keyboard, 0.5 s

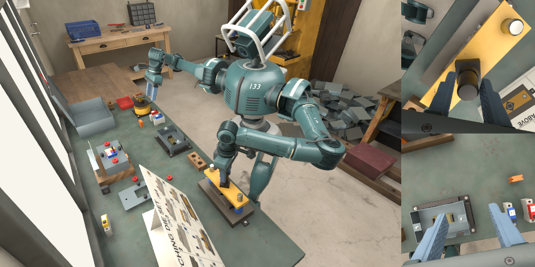R -274 530 1021, -26 95 -18, -55 1 83, 56. L 77 638 563, 0 100 0, -50 1 -87, 33. Base. Camera 788, -2 61 79, 100 3 0

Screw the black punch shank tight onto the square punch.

L> e44 x33
